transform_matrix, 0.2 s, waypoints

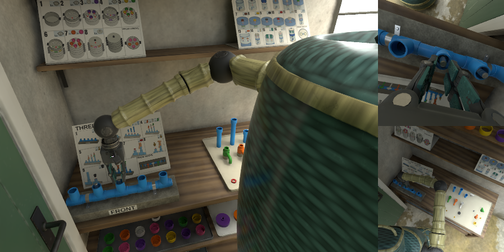R 641 344 131, -2 1 -100, 18 98 0, 26. Base. Camera -90 328 722, 81 -34 -48, -41 -91 -4
matrix: -0.983 0.182 -0.022 0.641 0.181 0.983 0.008 0.344 0.023 0.004 -1.000 0.131; gripper: 0.026
base: 0.000 0.000 0.000

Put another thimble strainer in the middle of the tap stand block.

matrix: -0.983 0.182 -0.022 0.642 0.182 0.983 0.008 0.344 0.023 0.004 -1.000 0.131; gripper: 0.030
